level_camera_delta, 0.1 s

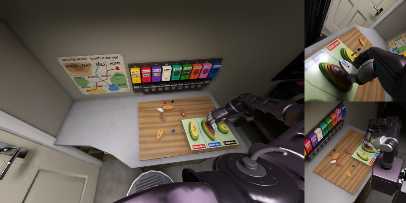R 370 558 298, 0 100 0, -99 0 -16, 22, tips 13 21 104, 17 56 105, 4 55 105, -10 52 103, -24 52 92. Base. Head -17 50. Camera 682, 0 77 64, 100 0 0

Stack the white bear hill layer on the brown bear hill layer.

R500506499499498500485t500518495i500490497m500495498r500498499l500500500 B500500500
